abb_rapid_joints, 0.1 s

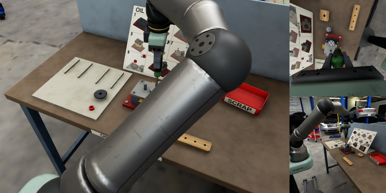R joints 46 51 81 93 -51 81 -64, 563 29 259, 0 0 -100, -96 -26 0, 33. Torso joints 588. Camera -47 -217 741, 64 31 -70, 43 -90 -1
MoveAbsJ [45.7,50.6,81.3,93.5,-50.7,81.2,-63.8], vmax, fine, tool0;
g_MoveTo 32.6;
Set_torso [587.6];

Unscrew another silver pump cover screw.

MoveAbsJ [43.7,46.0,76.2,93.1,-45.7,78.1,-38.9], vmax, fine, tool0;
g_MoveTo 0.0;
